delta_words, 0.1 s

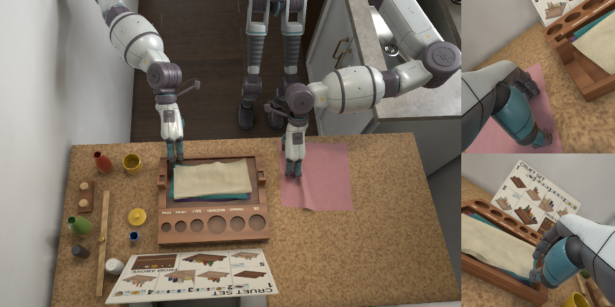R -139 1106 495, 4 94 -34, 5 -34 -94, 19, tips 21 39 153, 30 78 154, 6 77 154. L 243 1194 508, 0 100 -1, -12 1 99, 80, tips 21 -8 153, 30 -108 155, 6 -109 155. Base. Camera 1214, 3 91 41, 100 -3 0

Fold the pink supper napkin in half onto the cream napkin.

R right 0 open 1t500500499i500499500m500499500 L left 9 down 4 away 10 ccw 1 open 3t503504500i500500500m500501500 B500500500
